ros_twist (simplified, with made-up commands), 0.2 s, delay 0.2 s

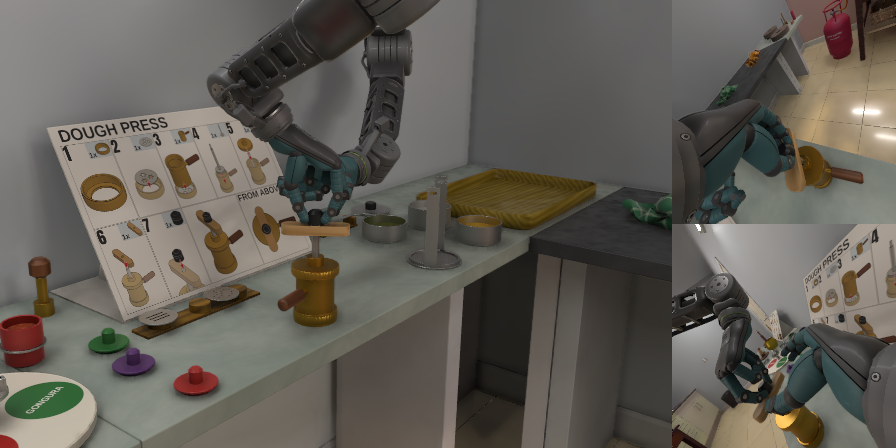R 246 76 944, 26 94 -21, 96 -25 11, 72, tips 15 3 125, 23 90 126, 7 90 125, -10 40 66. L 270 153 927, 0 0 -100, 99 -14 0, 15, tips 15 -31 123, 24 -60 124, 6 -62 124, -10 -43 55. Base. Camera 530 1165 1215, -27 -92 -28, -96 28 1

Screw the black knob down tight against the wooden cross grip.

right_twist: {linear: {x: 0.000, y: 0.000, z: 0.000}, angular: {x: 0.00, y: 0.00, z: 0.00}}
right_gripper: {position: 0.072}
right_thumb: {thumb_x: 0.000, thumb_y: 0.000, thumb_z: 0.000}
right_index: {index_x: 0.000, index_y: 0.000, index_z: 0.000}
right_middle: {middle_x: 0.000, middle_y: 0.000, middle_z: 0.000}
right_ring: {ring_x: 0.000, ring_y: 0.000, ring_z: 0.000}
left_twist: {linear: {x: 0.005, y: 0.000, z: 0.004}, angular: {x: 0.00, y: -0.01, z: -2.00}}
left_gripper: {position: 0.001}
left_thumb: {thumb_x: 0.000, thumb_y: 0.000, thumb_z: 0.000}
left_index: {index_x: 0.000, index_y: 0.000, index_z: 0.000}
left_middle: {middle_x: 0.000, middle_y: 0.000, middle_z: 0.000}
left_ring: {ring_x: 0.000, ring_y: 0.000, ring_z: 0.000}
cmd_vel: {linear: {x: 0.000, y: 0.000}, angular: {z: 0.00}}
